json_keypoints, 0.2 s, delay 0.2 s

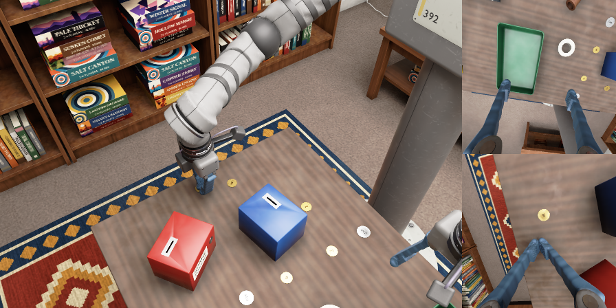R 611 -152 14, -7 -7 -100, 2 100 -7, 0. L 463 322 159, 0 0 -100, 0 -100 0, 124. Camera 847 367 790, -33 -56 -76, -84 54 -3
{"right": {"points": [619.4, -143.8, 132.9, 611.1, -162.3, 14.2, 611.4, -142.3, 12.8]}, "left": {"points": [463.4, 321.9, 279.1, 463.5, 249.8, 159.1, 463.3, 393.8, 159.0]}}

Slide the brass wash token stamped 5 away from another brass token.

{"right": {"points": [618.5, -182.0, 130.9, 609.9, -200.6, 12.3, 610.2, -180.7, 10.8]}, "left": {"points": [463.8, 321.7, 279.0, 463.8, 249.6, 159.0, 463.7, 393.6, 159.0]}}
